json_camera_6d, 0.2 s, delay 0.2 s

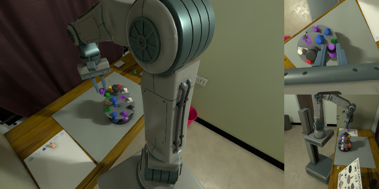R -177 -26 568, 8 78 62, -91 31 -28, 20. Base. Camera 696, 0 -66 -75
{"arm": {"position": [-0.177, -0.026, 0.568], "rotation": [0.410, 0.545, -0.731, -0.909, 0.312, -0.277], "gripper": 0.020}, "base": [0.000, 0.000, 0.000]}

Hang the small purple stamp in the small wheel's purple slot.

{"arm": {"position": [-0.105, -0.008, 0.553], "rotation": [-0.330, 0.298, -0.896, -0.927, -0.282, 0.248], "gripper": 0.016}, "base": [0.000, 0.000, -0.001]}
